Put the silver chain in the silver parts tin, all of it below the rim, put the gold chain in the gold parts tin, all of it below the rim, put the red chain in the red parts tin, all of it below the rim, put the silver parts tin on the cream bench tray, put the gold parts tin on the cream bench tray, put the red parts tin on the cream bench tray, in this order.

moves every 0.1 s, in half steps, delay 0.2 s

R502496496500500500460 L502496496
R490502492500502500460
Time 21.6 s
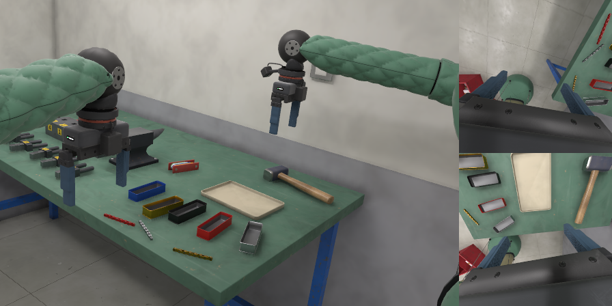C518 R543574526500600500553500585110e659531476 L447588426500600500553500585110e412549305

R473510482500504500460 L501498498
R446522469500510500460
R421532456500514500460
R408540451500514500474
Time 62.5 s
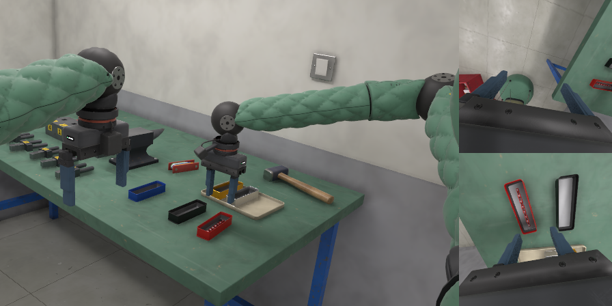C518 R504622499500600501414499551058e627534488 L447588426500600500553500585110e412549305

R498514478
R499506493e484508507
hold
hold
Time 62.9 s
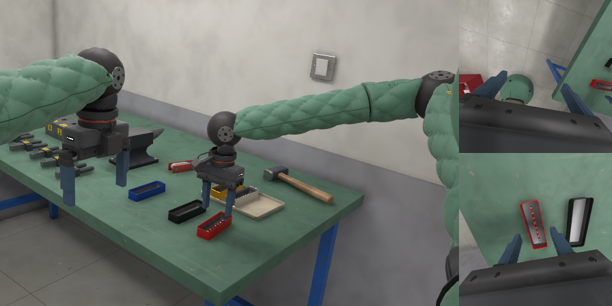C518 R503625495500600500413500550058e625535488 L447588426500600500553500585110e412549305

R502494496
hold
R501500498
R501514498
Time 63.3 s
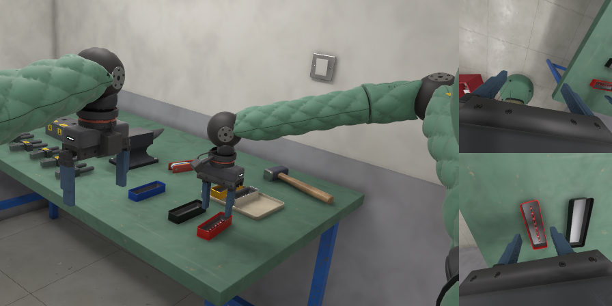C518 R503625495500600500413500550058e626535488 L447588426500600500553500585110e412549305

R502530496
R502538496
R501536498
R501526498
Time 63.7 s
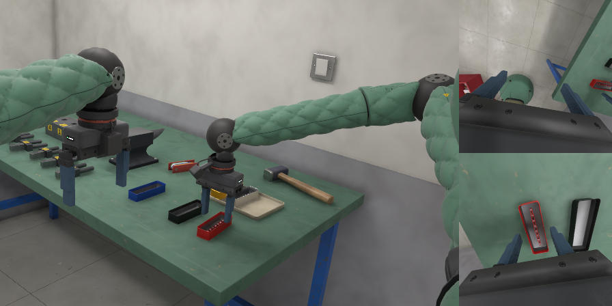C518 R503632494500600500413500550058e624536489 L447588426500600500553500585110e412549305

R501514498
hold
R503498497
R502496496500500500460
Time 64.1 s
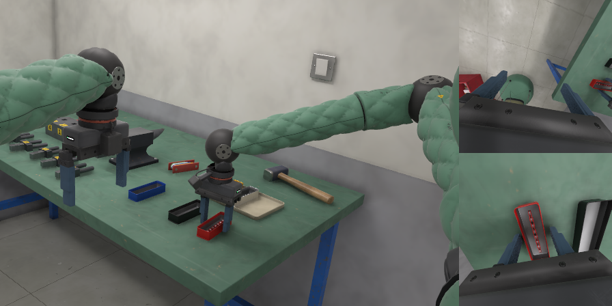C518 R503635495500600500413500550058e623537489 L447588426500600500553500585110e412549305

R501496498500500500460
R501496498500500500460
R502496496500500500460
R502496496500500500490
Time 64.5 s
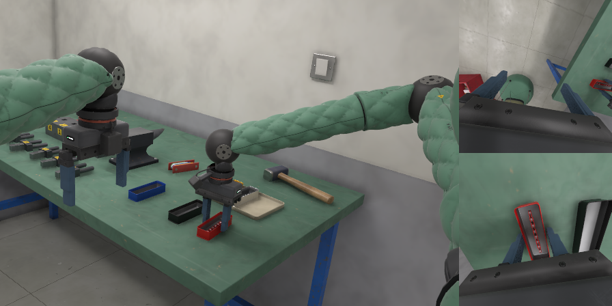C518 R503635495500600500413500550039e623537489 L447588426500600500553500585110e412549305

R501496498500500500490
R501496498500500500490
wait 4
R502474496
R504450500
R515428515500502500500
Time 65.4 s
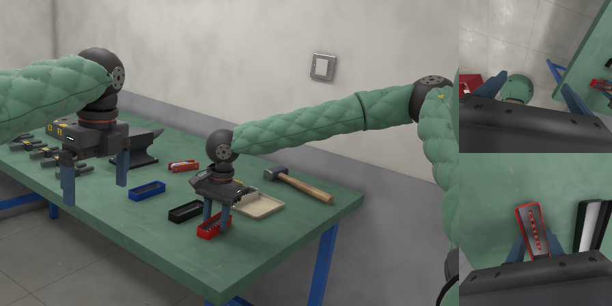C518 R503632495500600500413500550039e623537489 L447588426500600500553500585110e412549305

R533420535500506500500
R554442563500510500500e552524495
R571472585500510500500e557544498
R580490596501512498500e551546497
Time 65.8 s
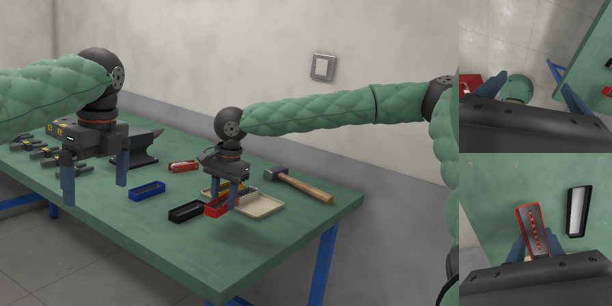C518 R510619503499600500415500553039e634539487 L447587425500600500553500585110e412549305

R579496596501512498500e543542496
R575504590503510499500e536540496
R572510582503510499500e529540497
R552522558503508499500
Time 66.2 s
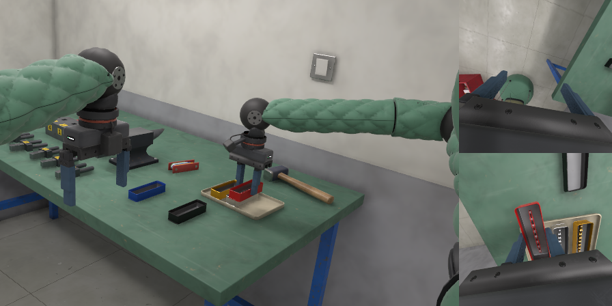C518 R528620526499600500421500561039e648551486 L447588426500600500553500585110e412549305

R531530535501506498500
R512520512
R504506502
L500496496
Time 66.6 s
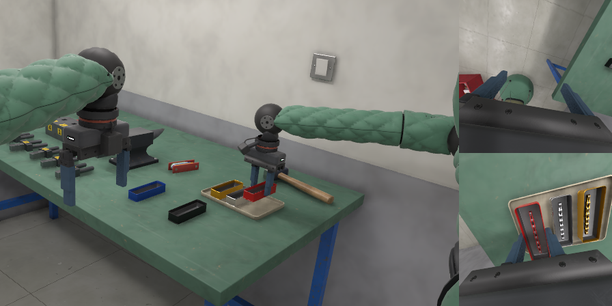C518 R534625533500600500423500564039e651556485 L447588426500600500553500585110e412549305

hold
R502494496
hold
R503498499
R503510499
